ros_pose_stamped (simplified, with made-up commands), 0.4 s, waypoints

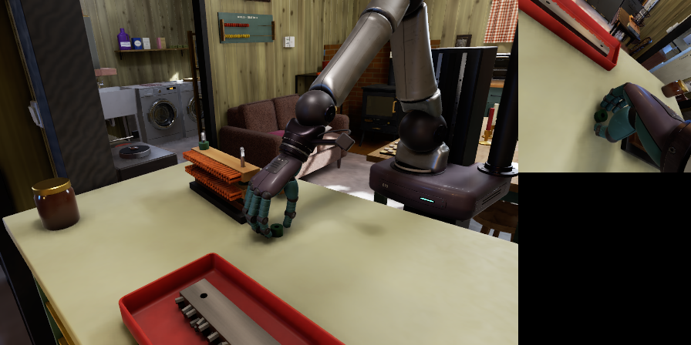R 571 9 971, 0 0 -100, 100 0 0, 36, tips 15 21 124, 21 72 125, 4 72 125, -12 73 122, -27 76 109. Base. Camera 916 449 1294, -54 -77 -35, -81 59 -4
pose: {position: {x: 0.5714, y: 0.0090, z: 0.9708}, orientation: {x: 0.706, y: 0.708, z: 0.000, w: 0.000}}
gripper: {position: 0.0358}
thumb: {thumb_x: 0.0150, thumb_y: 0.0214, thumb_z: 0.1240}
index: {index_x: 0.0211, index_y: 0.0723, index_z: 0.1251}
middle: {middle_x: 0.0040, middle_y: 0.0722, middle_z: 0.1253}
ring: {ring_x: -0.0124, ring_y: 0.0734, ring_z: 0.1215}
little: {little_x: -0.0274, little_y: 0.0755, little_z: 0.1094}
base: {forward: 0.0000, left: 0.0000, turn_left: 0.000}

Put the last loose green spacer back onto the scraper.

pose: {position: {x: 0.5712, y: 0.0089, z: 0.9687}, orientation: {x: 0.706, y: 0.708, z: 0.001, w: 0.001}}
gripper: {position: 0.0323}
thumb: {thumb_x: 0.0150, thumb_y: 0.0266, thumb_z: 0.1241}
index: {index_x: 0.0212, index_y: 0.0670, index_z: 0.1251}
middle: {middle_x: 0.0040, middle_y: 0.0676, middle_z: 0.1253}
ring: {ring_x: -0.0124, ring_y: 0.0679, ring_z: 0.1215}
little: {little_x: -0.0274, little_y: 0.0699, little_z: 0.1094}
base: {forward: 0.0001, left: 0.0000, turn_left: 0.000}
